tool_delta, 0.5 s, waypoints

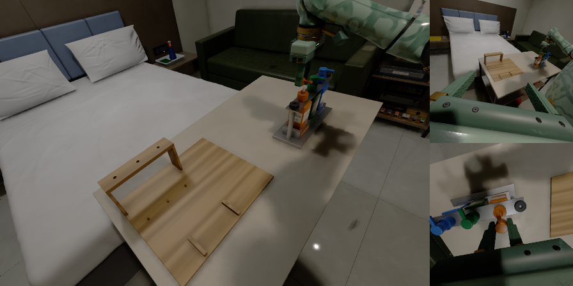R 237 294 582, 0 100 0, -68 0 -73, 24. L -18 84 -228, -25 35 90, 97 6 25, 110. Base. Camera 509, -8 67 74, 99 12 0

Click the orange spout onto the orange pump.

R511500504501501500476 B500500500
